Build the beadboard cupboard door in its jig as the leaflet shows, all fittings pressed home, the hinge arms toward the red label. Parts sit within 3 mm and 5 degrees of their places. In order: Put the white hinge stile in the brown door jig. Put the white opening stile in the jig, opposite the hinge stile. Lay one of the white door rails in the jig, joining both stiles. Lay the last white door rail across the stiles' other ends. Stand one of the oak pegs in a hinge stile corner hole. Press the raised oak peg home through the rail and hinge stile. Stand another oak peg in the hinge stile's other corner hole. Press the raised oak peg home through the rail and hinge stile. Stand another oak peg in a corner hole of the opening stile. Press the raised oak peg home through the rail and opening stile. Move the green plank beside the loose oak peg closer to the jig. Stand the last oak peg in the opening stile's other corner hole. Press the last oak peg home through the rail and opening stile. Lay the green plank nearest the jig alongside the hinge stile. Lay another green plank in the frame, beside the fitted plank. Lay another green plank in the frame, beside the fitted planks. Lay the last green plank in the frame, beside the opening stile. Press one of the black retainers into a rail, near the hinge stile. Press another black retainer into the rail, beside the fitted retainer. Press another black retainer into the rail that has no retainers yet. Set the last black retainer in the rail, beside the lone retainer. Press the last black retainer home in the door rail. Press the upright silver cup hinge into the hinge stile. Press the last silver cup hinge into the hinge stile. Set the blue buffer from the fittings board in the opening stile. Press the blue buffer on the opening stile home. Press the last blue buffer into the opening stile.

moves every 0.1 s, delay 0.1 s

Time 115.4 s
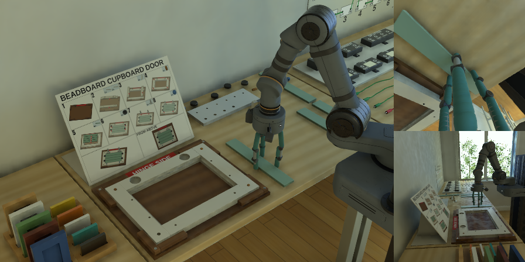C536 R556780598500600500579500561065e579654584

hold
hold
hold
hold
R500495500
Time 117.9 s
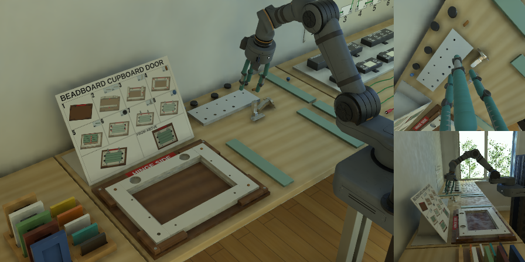C536 R549759693483596521586504551055e590668630

R494511553505502505500
R493515549505502505500
R495519544505502505500
R495522531504501504500
R497521516
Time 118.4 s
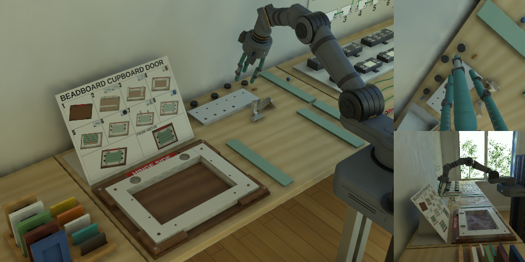C536 R547768717478594528588506548055e591687645

R497515504
R498507500
R499501500501500501500
hold
hold
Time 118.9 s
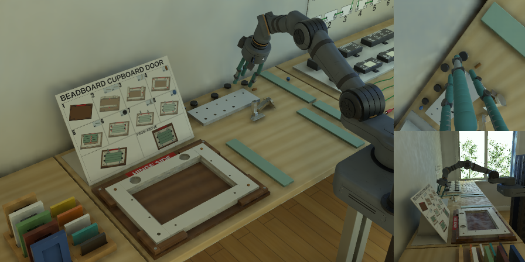C536 R546772718477593529587507548055e590688646

R500490499
R501480499501499499481
R505480498503494497500
R509487498504489496500
R513495497505486495500
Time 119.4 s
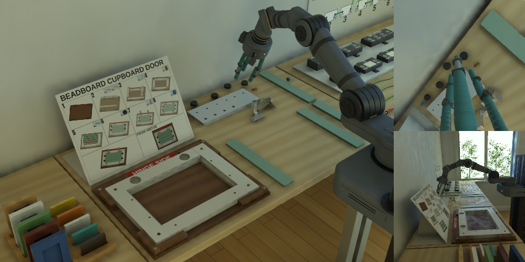C536 R548765717477592531584503554045e592683644

R516501497506485494500
R517505496506484493500
R517507495506484493500
R516509496506484493500
R513512498506485493500
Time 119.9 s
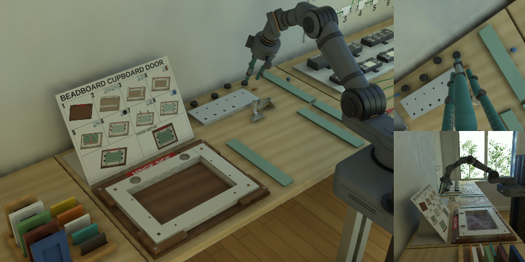C536 R556766715479591535564486575036e597675641

R507516501504490495500
R500517503
R499511503
R500504501500500500500
hold
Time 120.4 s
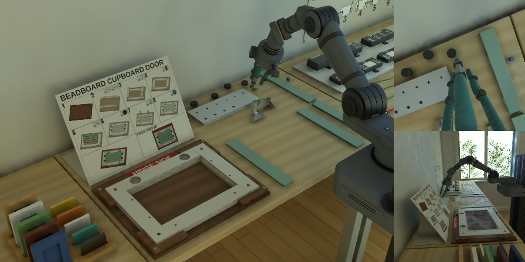C536 R559773716480591537554479582036e597677643

hold
R498506502
R497513504
R497514504
R498512504
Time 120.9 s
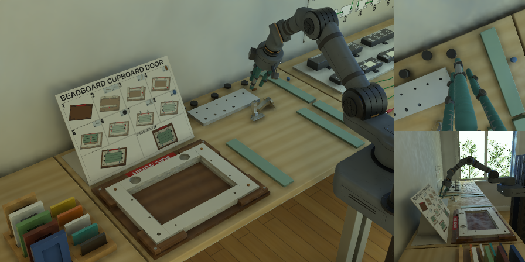C536 R558777717480591537554479582036e596681645

R499506502
hold
hold
R500501500
R500501500500501500490
R500501500500501500490
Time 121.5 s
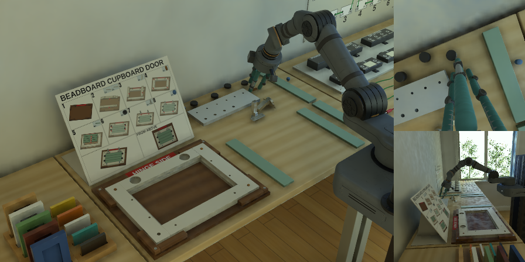C536 R558779718480591537554479581035e596682645

R499501500500500500488
hold
hold
hold
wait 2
R500490500
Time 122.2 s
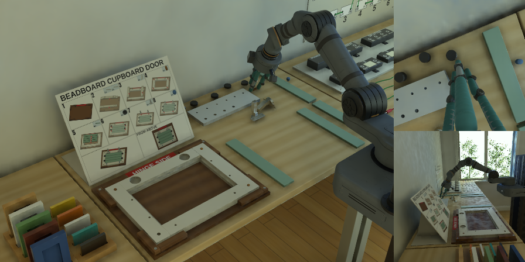C536 R557779718480591537554479581027e595682645

R501481497500501500500
R505478486499504500500
R509481475498508500500
R513483464498512499500
R516485456497514499500
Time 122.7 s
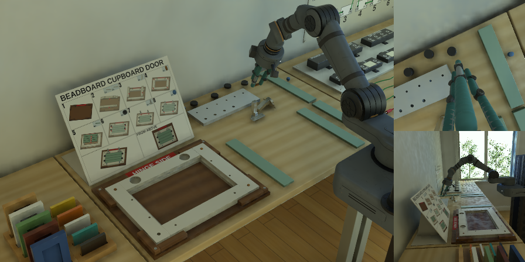C536 R560770710482591538561480577027e596670636

R515487451497515498500
R514489450497515498500
R512492450498516498500
R511494449498517498500
R509496448498517498500
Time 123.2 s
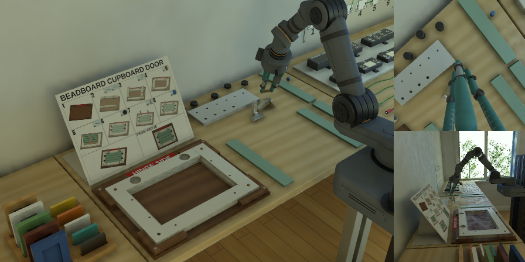C536 R567764684493592538580482558027e594657613

R507498448499517498500
R506501449500518498500
R505504449500518498500
R504506451500518498500
R504508453501518499500e486502466
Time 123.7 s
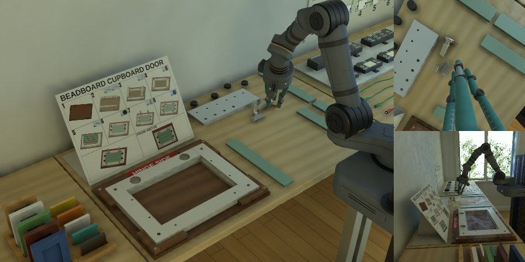C536 R570764655507593537594481530027e588654592

R504510457502518499500
R504512459502518498500
R504515464502517498500
R504517470502515499500
R502518481502509500500
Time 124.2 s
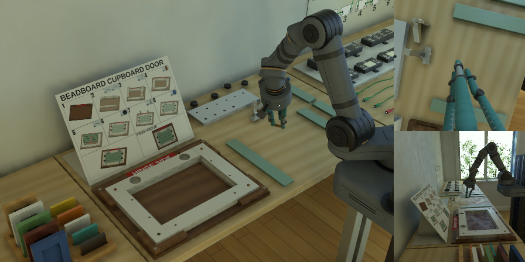C536 R572771632522591536598479495027e580657580

R501517493
R500511499
R500504500499500500500
hold
hold
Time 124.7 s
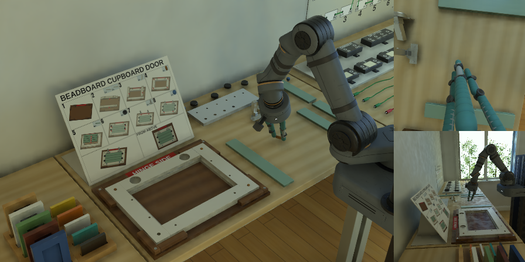C536 R572776630523591536597478492027e577659581

R499503500
R499506500
R499507500
R500506499
R500504499
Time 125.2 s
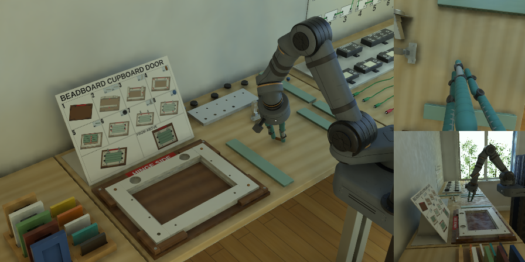C536 R572778630523591535597478492027e576661582

hold
hold
hold
R500500500500500500510
R500500500500500500509
hold
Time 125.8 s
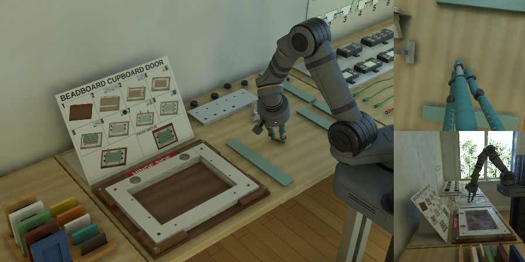C536 R572779630523591536597479492031e575661582

hold
hold
hold
R500495500
R500485501
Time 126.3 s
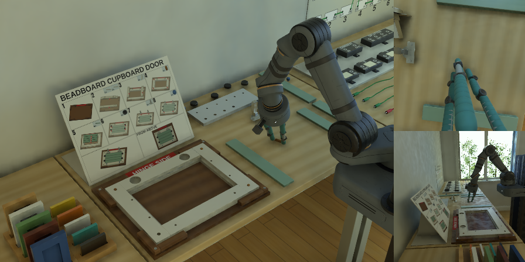C536 R572777630523591536597478492036e576661582

R500479501499503502486
R499481501496507505500
R498486501493511507500
R496492502492513508500
R496496502491513508500
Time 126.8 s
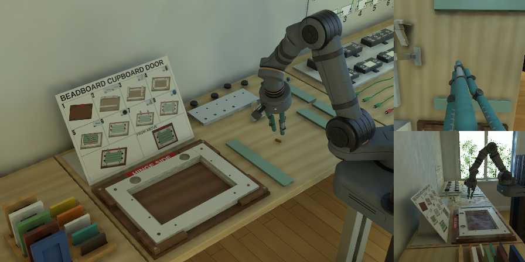C536 R571769631519595525597487479022e583655583

R496497502491514508500
R496498502491514508500
R495500502491514507500
R496502501490515507500
R496505501490515506500
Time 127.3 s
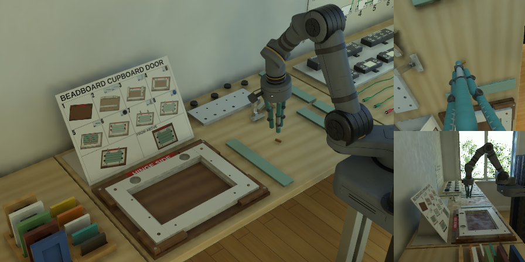C536 R568769631509599505589494455022e586655592

R497509501492511505500
R499515500495505503500
R501515500498502501500
hold
hold
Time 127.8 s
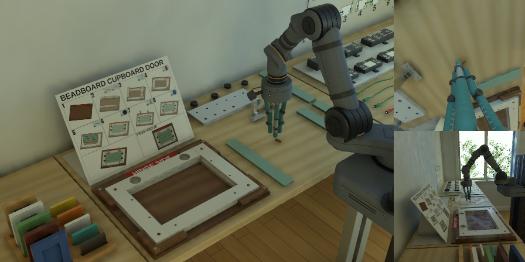C536 R568774632505600496584494446022e585658600

hold
hold
R500507499
R500514498500499501500
R500515498
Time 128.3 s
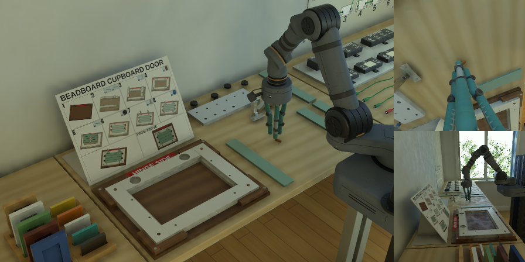C536 R568777631504600496584494447022e585659601

R500512499
R500507499
hold
hold
hold
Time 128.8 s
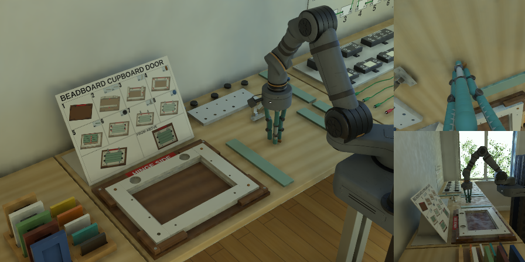C536 R568780631504600497585495447022e584661602

R500501500500500500488
hold
hold
hold
hold
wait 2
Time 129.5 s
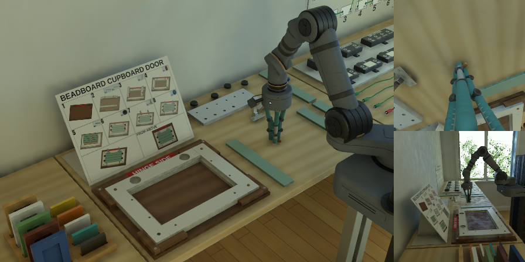C536 R568781631504600497585495447012e584661602

hold
R500492500
R500485500
R500480500
R500479500
R500481500
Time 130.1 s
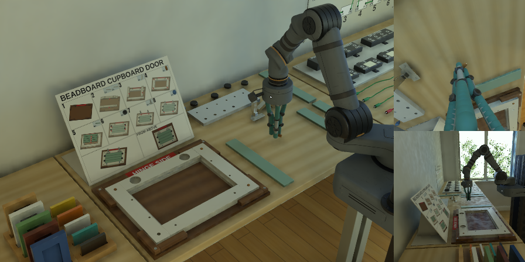C536 R568773631503600497585495447012e587657598

R500484499500500500500
R500491500
R500497500
hold
hold
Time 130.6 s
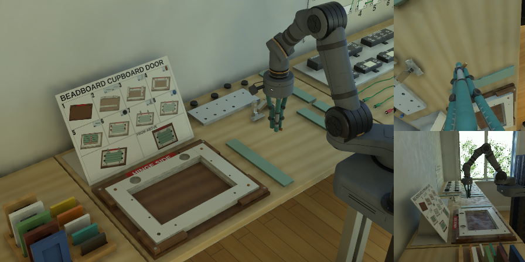C536 R568768631503600497585496447012e588655596

B500505500
B500517500
B500533500
B500544500
B500546500
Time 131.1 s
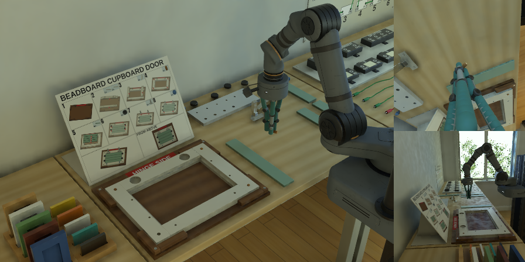C536 R558768623503600497585496447012e579655588

B500538500
B500523500
hold
hold
hold
